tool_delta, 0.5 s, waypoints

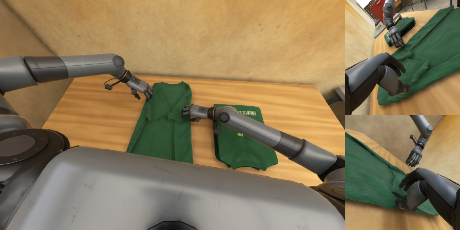R 87 598 300, -40 91 15, -84 -42 34, 36, tips 17 21 124, 26 73 124, 6 73 125, -15 73 121. L -167 535 394, 0 100 0, -99 -1 15, 35, tips 17 -21 124, 26 -73 125, 6 -73 125, -15 -73 121. Base. Head 9 62. Camera 642, 0 88 47, 100 0 0

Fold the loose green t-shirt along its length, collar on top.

R502505510500500500501t501499501i500499500m500500499r500500500 L500500500500500500501t500500500i500500500m500500499r500500500 B500500500
